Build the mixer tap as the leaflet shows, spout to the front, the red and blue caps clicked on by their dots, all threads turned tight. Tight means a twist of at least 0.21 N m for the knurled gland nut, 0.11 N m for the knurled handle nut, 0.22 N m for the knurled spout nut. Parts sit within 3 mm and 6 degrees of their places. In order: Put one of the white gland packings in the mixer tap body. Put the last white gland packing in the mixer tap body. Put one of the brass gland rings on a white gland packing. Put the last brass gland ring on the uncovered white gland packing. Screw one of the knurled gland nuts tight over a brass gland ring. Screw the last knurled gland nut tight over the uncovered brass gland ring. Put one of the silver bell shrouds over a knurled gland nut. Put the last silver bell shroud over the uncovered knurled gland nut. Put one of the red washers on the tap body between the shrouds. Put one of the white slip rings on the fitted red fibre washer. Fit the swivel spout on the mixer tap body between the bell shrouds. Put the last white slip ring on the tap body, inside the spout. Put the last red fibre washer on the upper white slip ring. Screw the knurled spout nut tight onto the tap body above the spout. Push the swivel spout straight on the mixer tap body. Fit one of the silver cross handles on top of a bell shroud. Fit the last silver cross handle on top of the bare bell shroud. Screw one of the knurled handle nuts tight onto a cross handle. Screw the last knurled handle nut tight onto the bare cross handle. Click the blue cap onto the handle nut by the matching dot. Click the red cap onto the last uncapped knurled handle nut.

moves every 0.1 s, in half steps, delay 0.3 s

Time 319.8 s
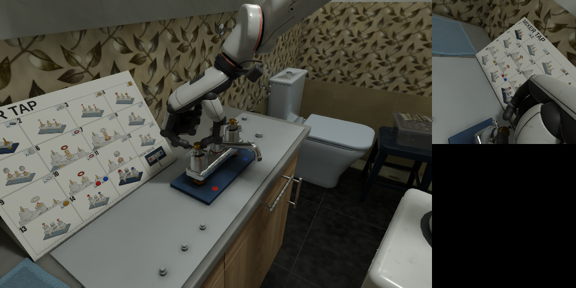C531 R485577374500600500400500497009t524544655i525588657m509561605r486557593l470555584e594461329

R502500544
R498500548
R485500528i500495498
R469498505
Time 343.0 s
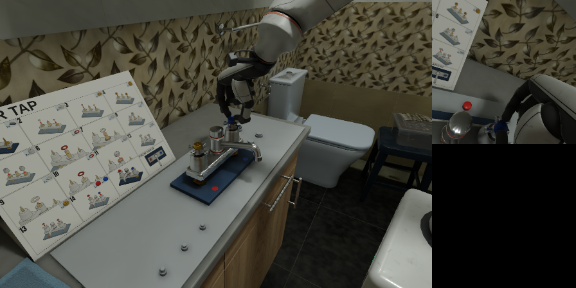C531 R510575411499600501447499585009t524544655i526584657m509564589r485561579l469560572e601460327

R502500499
R502496499
R502494499
R502494499
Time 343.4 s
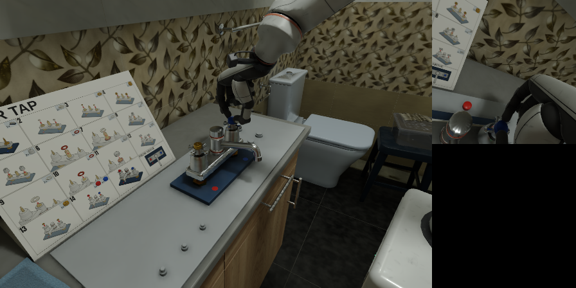C531 R510575411499600500447499585009t524543655i526584657m509564589r485561579l469560572e601460327

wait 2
R502496499t500504498i500496498
Rt500500499i500500499
Rt500499500i500501500
Rt500498500i500502500
Rt500497500i500503500
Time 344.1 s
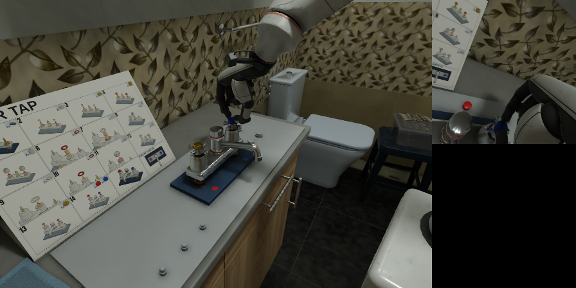C531 R510575411499600500447499585009t524543655i526584657m509564589r485561579l469560572e601460327

R502500499500498500500t500494500i499508500m500498506r500497504l501497503
R502492499500488500500t499490500i498513500m500499508r501495505l500498504
R504482500500476500500t500493500m500499508r500498508l501497508
R500478504500470500500t500497499i499506499m499500509r500499506l501500505
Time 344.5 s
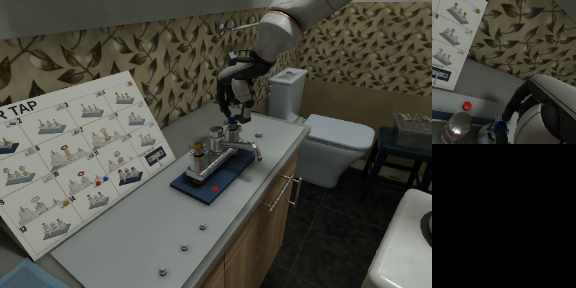C531 R510575411499600501447499585014t524540655i525588657m509563590r485560580l469559573e601460327

R490480507500468500500m499499508l501500503
R480486510500468500500r500500503l500500502
R467494515498466501500t500501500m500500503r500500503l500500502
R460504518498466501500r500500503l500500502
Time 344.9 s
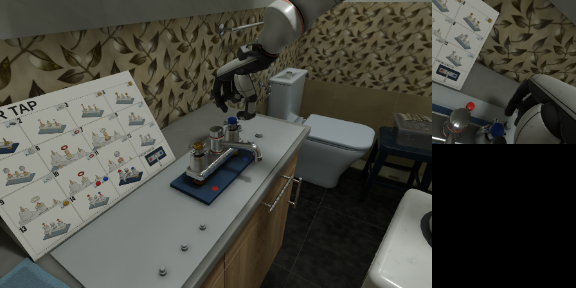C531 R509571411500600501431499572026t523534654i524599656m509562603r486557589l469557580e602459327

R456506525499464503500r500500503l501500502
R458504528499462503500
R462504531501462502500l501499502
R461508529501462502500
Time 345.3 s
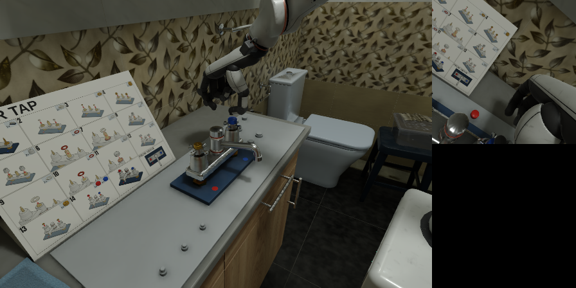C531 R502571415501600500416500554025t524534654i524599656m509562605r486557592l469557582e598461332

R463518524499464503500
R468530516499464503500
R474540507499464503500
R480544497499464503500
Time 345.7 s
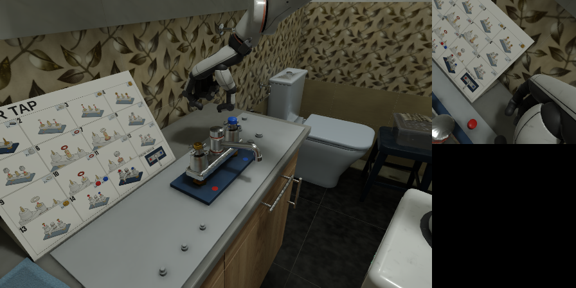C531 R491574422501600501403501524025t524534654i524599656m509562605r486557594l470556584e587467347

R484548490499462503500
R487550489501462502500
R491548487500464500500
R492548484498464501500
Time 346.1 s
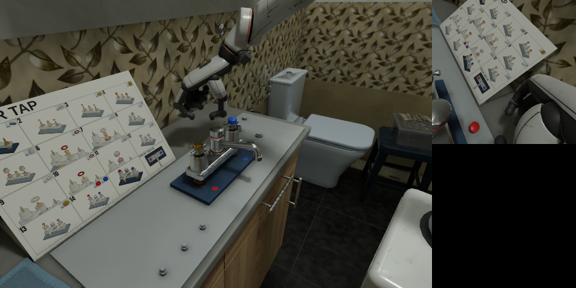C531 R486583422500600501400500496025t524534654i524599656m509562605r486557594l470556584e580474356

R492548484498464501500
R494548483500464500500
R495544482500462500500
R495540482498464501500
